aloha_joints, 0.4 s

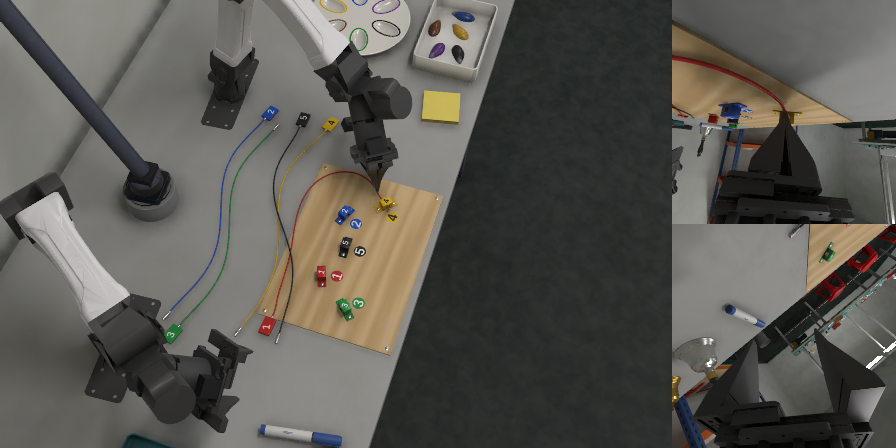R joints -37 -26 133 43 47 -8, 302 -344 132, 71 32 -63, 7 86 51, 75. L joints 19 11 122 12 65 -35, 418 123 22, 34 -57 -75, 88 48 3, 0. Camera 578 -748 1340, -14 50 -86, 97 25 -1
[0.334, 0.197, 2.129, 0.217, 1.128, -0.614, 0.00, -0.649, -0.461, 2.322, 0.750, 0.822, -0.136, 1.00]

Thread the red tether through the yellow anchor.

[0.357, 0.246, 2.071, 0.233, 1.131, -0.584, 0.52, -0.649, -0.461, 2.322, 0.750, 0.822, -0.136, 1.00]
